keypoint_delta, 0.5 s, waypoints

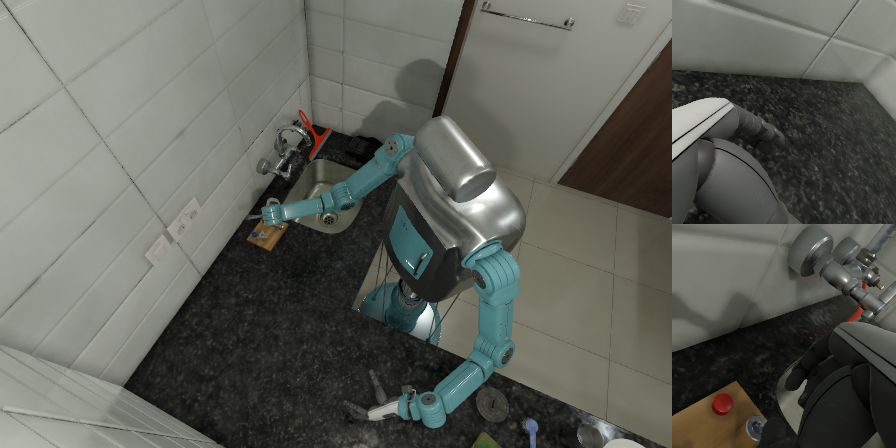R -279 1279 877, -20 98 8, 9 -6 99, 18, tips 17 24 106, 17 70 108, 6 44 74. L 71 1206 188, -58 39 71, 65 -31 70, 96, tips 15 12 123, 21 -106 124, 4 -106 125. Base. Camera 1368, 0 84 55, 100 0 0

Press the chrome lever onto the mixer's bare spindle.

R481511519544503477551507485t500500501i500500500m500500500 L500500500 B500500500
